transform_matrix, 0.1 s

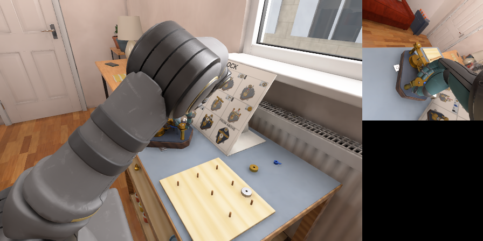R 429 295 94, 1 0 -100, -41 91 0, 27, tips 13 19 105, 20 56 105, 5 60 105. Base. Camera 158 -197 428, 41 76 -50, 88 -47 1
matrix: -0.911 -0.412 0.012 0.429 -0.412 0.911 0.003 0.295 -0.013 -0.003 -1.000 0.094; gripper: 0.027; thumb: 0.013 0.019 0.105; index: 0.020 0.056 0.105; middle: 0.005 0.060 0.105
base: 0.000 0.000 0.000

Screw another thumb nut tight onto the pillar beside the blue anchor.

matrix: -0.499 -0.867 0.002 0.430 -0.867 0.499 -0.004 0.293 0.002 -0.004 -1.000 0.090; gripper: 0.028; thumb: 0.013 0.018 0.105; index: 0.020 0.060 0.105; middle: 0.005 0.059 0.105
